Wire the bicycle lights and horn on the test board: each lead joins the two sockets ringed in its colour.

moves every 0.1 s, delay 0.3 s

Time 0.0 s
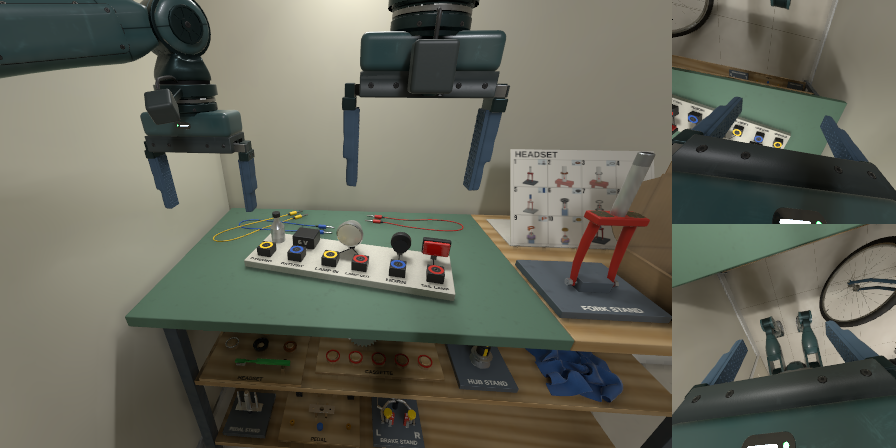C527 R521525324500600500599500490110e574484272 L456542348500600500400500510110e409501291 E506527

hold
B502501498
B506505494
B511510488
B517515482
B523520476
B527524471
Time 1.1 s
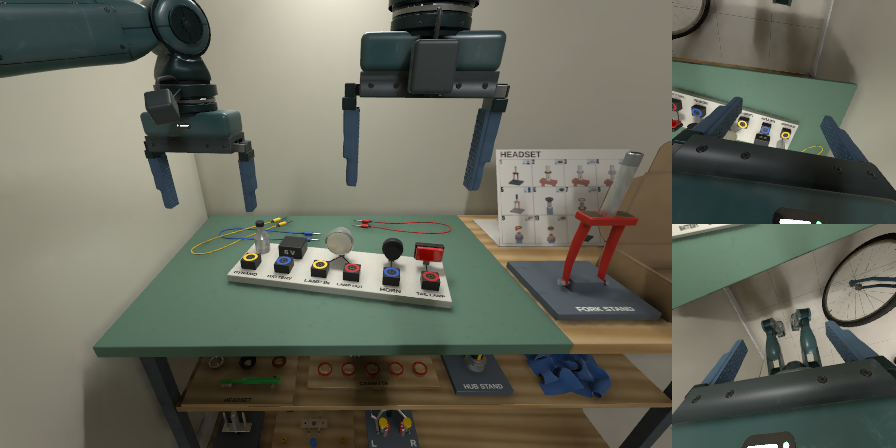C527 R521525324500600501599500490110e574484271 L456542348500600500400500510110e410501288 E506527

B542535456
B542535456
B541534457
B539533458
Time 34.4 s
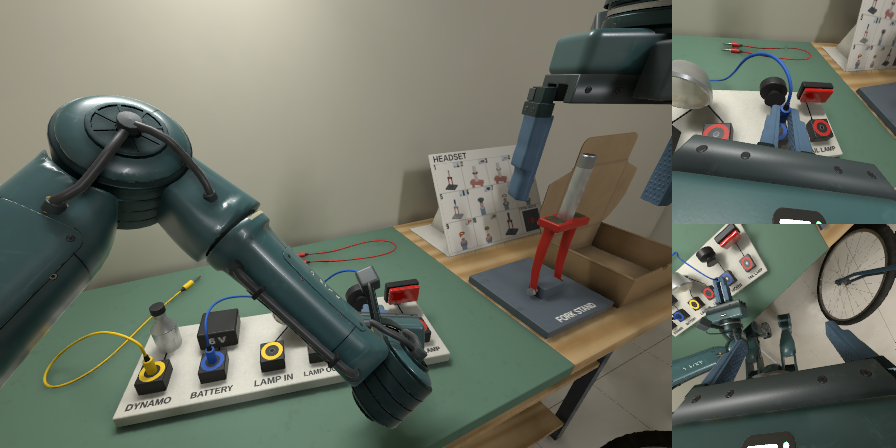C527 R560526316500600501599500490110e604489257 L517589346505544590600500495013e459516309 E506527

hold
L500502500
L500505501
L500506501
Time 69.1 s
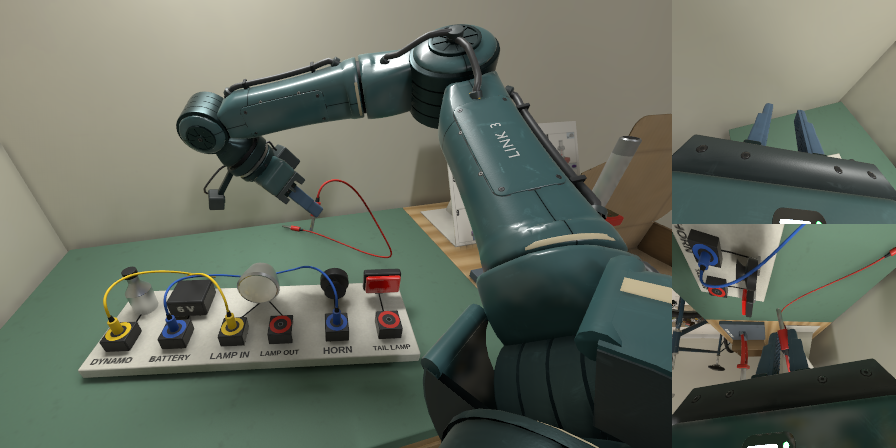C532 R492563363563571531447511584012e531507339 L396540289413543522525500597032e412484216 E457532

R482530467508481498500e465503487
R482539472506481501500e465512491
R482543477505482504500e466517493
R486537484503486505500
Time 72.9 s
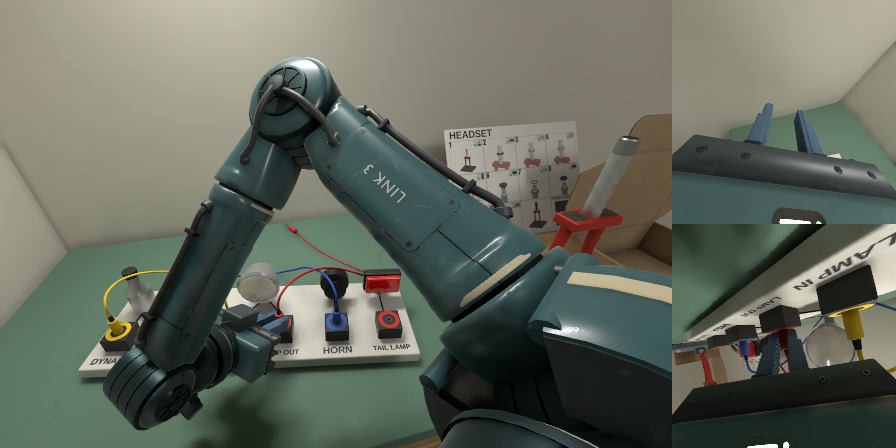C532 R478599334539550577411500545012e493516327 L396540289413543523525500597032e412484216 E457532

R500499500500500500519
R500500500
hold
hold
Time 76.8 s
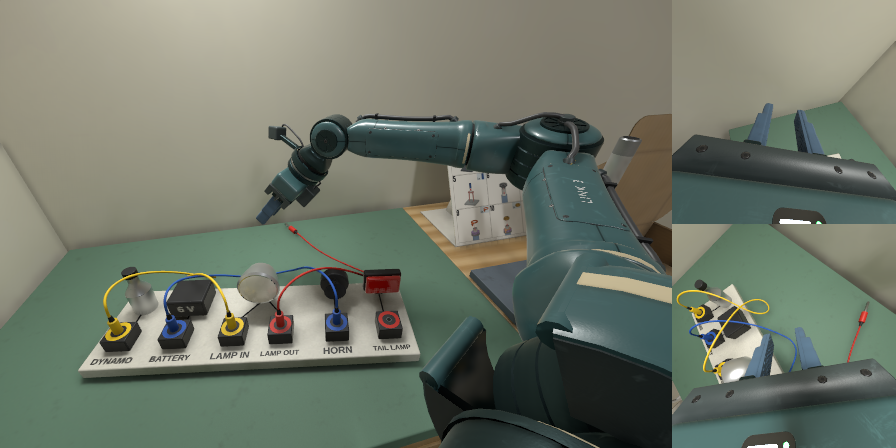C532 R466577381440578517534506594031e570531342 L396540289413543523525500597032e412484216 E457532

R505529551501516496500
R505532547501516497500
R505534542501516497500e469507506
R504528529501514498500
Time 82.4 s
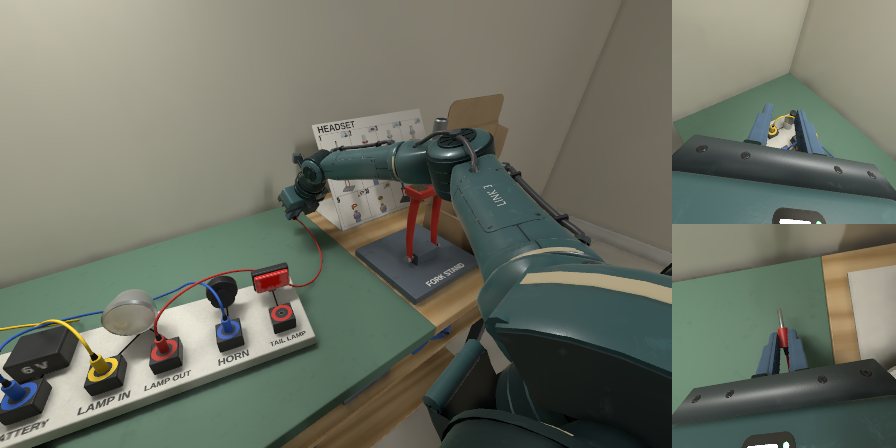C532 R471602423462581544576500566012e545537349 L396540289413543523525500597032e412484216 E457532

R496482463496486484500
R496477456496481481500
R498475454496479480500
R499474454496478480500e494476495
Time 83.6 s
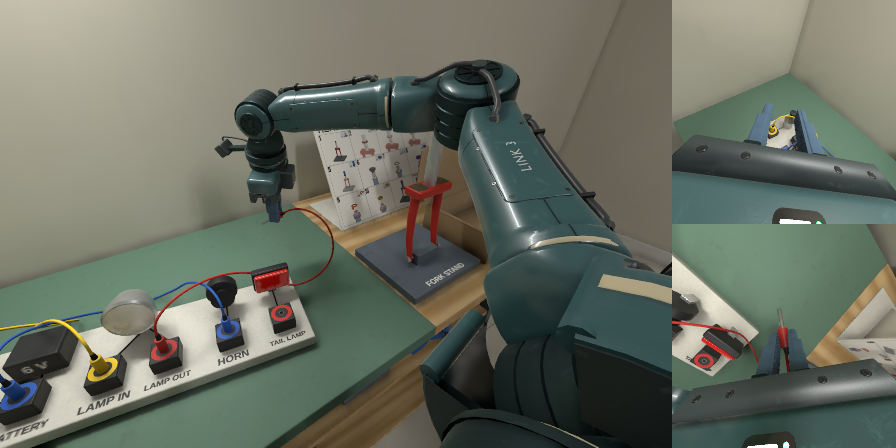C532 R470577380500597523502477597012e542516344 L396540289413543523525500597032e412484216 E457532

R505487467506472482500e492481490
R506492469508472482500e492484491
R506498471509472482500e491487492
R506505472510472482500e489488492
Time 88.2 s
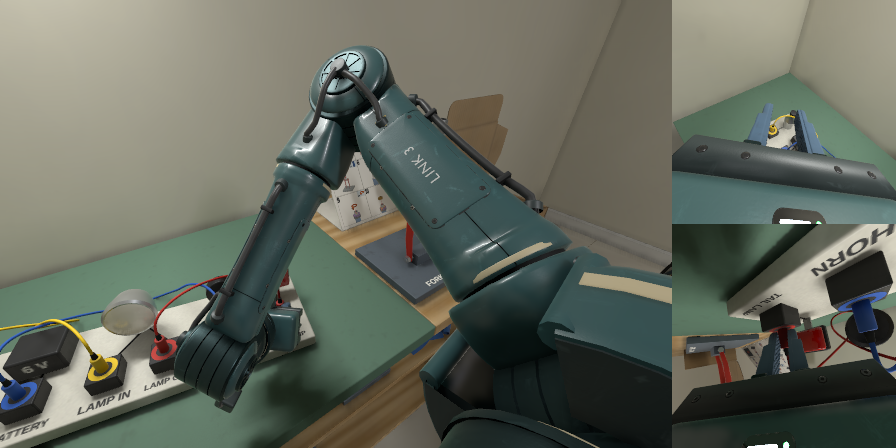C532 R477598340510558581401500511012e507513336 L396540289413543523525500597032e412484216 E457532

R500500501500500500519
hold
R500501501
hold
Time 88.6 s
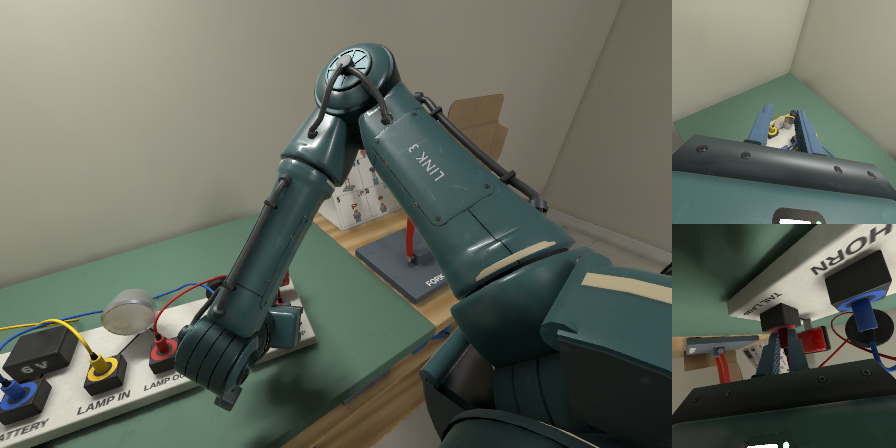C532 R477598340510559580401500511012e508513336 L396540289413543523525500597032e412484216 E457532

hold
hold
hold
hold
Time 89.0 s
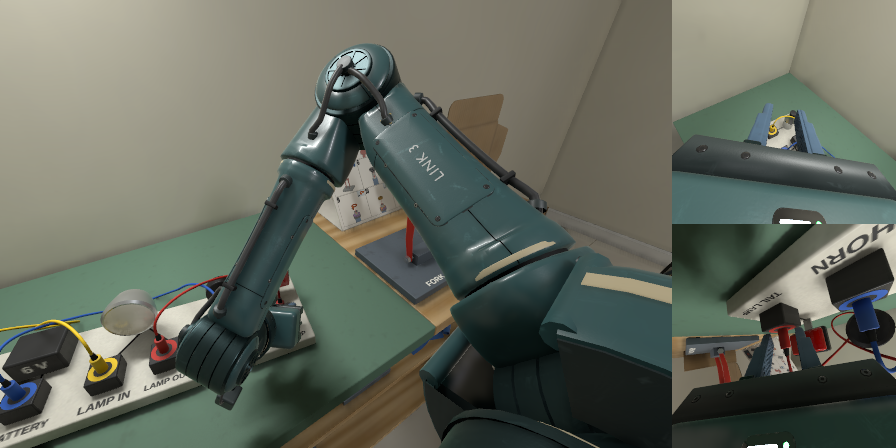C532 R477599340510559580401501511031e508513336 L396540289413543523525500597032e412484216 E457532

R500497496
R499492491
R498486485
R498479480
R498470479
R498462484499500500500
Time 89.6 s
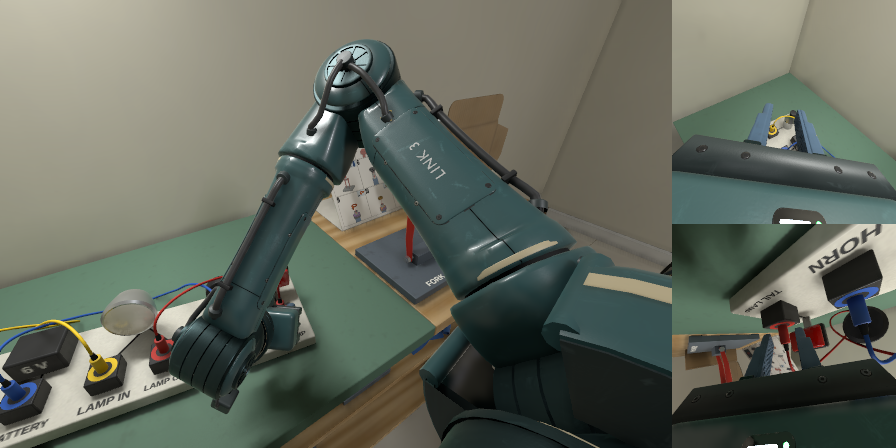C532 R477596337510559580401500512031e508512335 L396540289413543523525500597032e412484216 E457532

R499451508497499501500e541469498
R499443533496497503500e567471504
R497449540497496504500
R494458537498495504500
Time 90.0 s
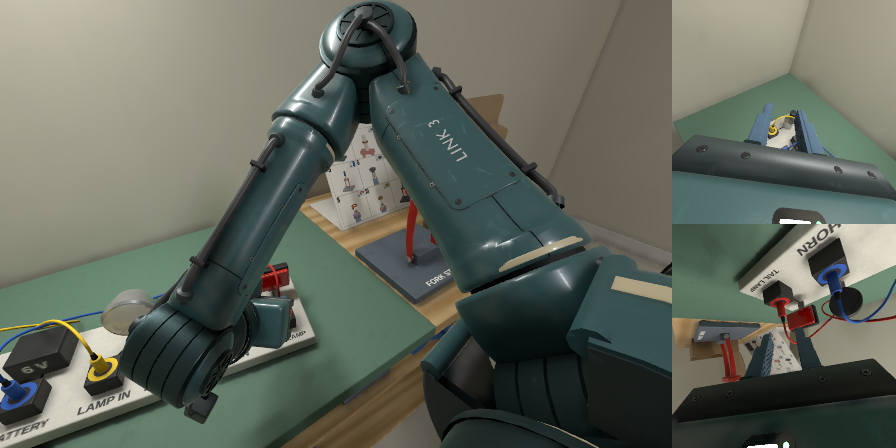C532 R476582330509560579401501511031e509505332 L396540289413543523525500597032e412484216 E457532

R493463536500494505500
R494466535502493507500
R497473529502493507500
R499482520502494506500
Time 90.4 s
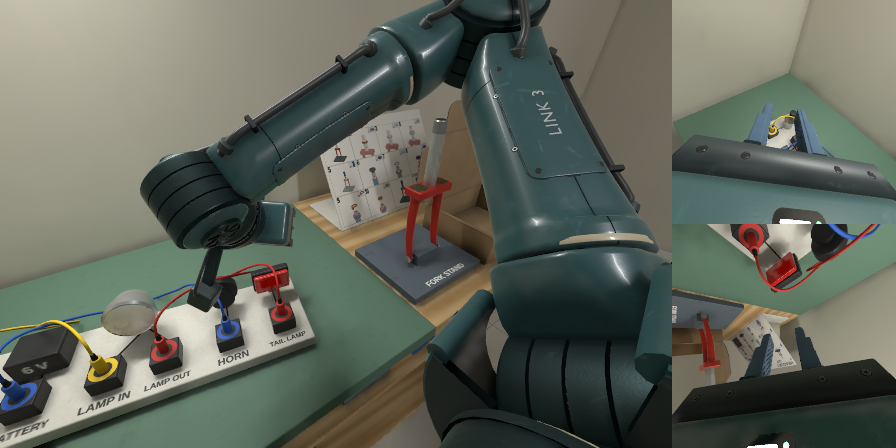C532 R474561347501564576400495505031e535497334 L396540289413543523525500597032e412484216 E457532

R500491510502496503500
hold
hold
hold
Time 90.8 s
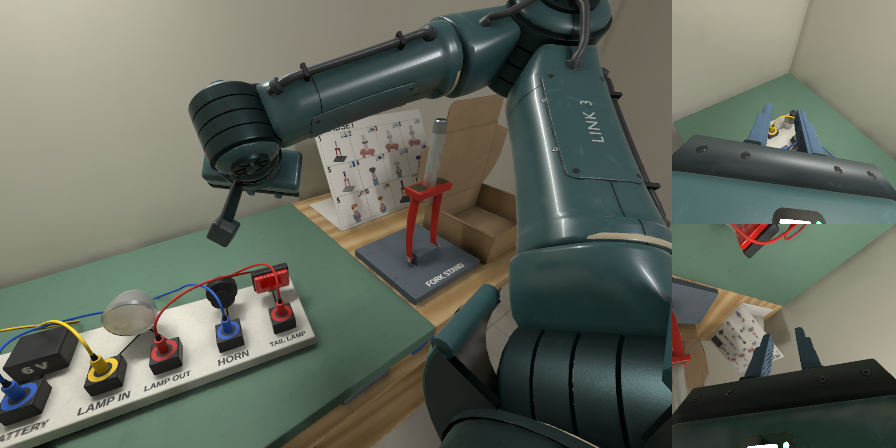C532 R473550358488562577401486496031e550500335 L396540289413543523525500597032e412484216 E457532

hold
hold
hold
hold
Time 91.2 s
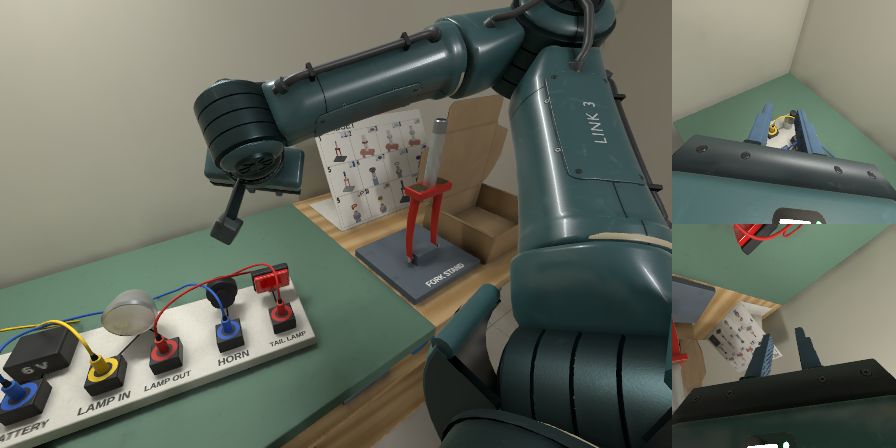C532 R473550358487562578401486495031e551501335 L396540289413543523525500597032e412484216 E457532

hold
hold
hold
hold
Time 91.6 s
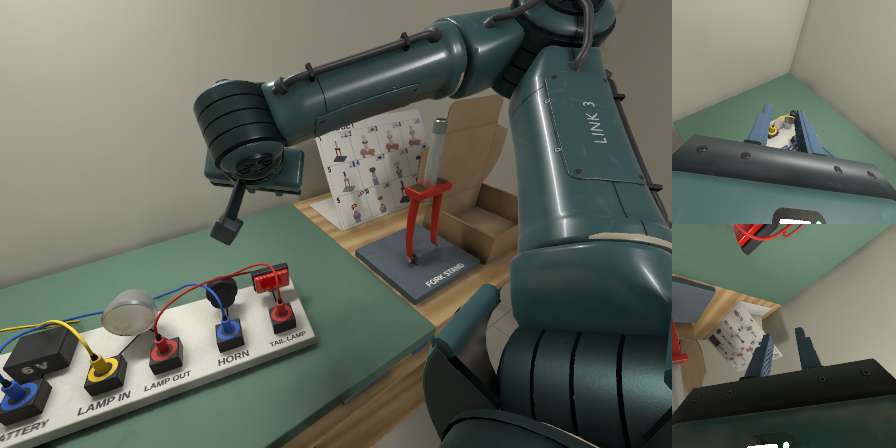C532 R473550358487562578401486495031e551501335 L396540289413543523525500597032e412484216 E457532

hold
hold
hold
hold
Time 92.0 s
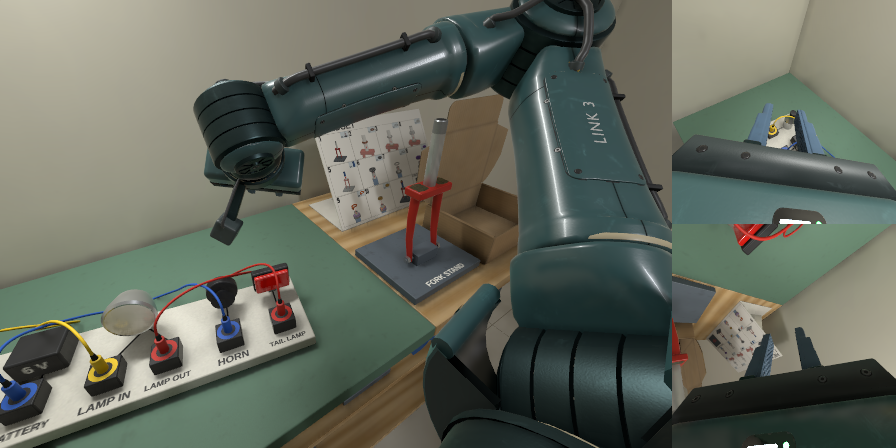C532 R473550358487562578401486495031e551501335 L396540289413543523525500597032e412484216 E457532

done
